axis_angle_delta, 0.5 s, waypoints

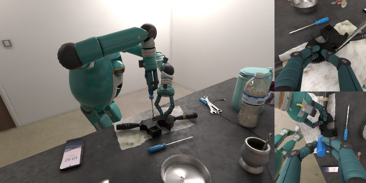R 439 -334 204, 1 0 -100, 52 -86 0, 10, tips 0 -14 145, 12 12 145, -12 14 146. L 495 -313 58, 1 -72 -69, -100 -1 0, 4, tips 0 10 146, 12 -9 146, -12 -12 147. Camera 582 -973 493, -28 86 -42, 96 28 -8

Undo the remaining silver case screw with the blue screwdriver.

right position: 0.3 0.1 -0.4; rotation: -0.01 0.01 1.00 52.1; gripper: 0.0; thumb: 0.0 2.3 -1.1; index: 0.0 -1.8 -0.8; middle: 0.0 -2.3 -1.1
left position: 0.0 0.1 -0.7; rotation: 0.71 0.70 0.00 0.7; gripper: 0.4; thumb: 0.0 0.0 -0.1; index: 0.0 0.0 0.0; middle: 0.0 0.0 0.1
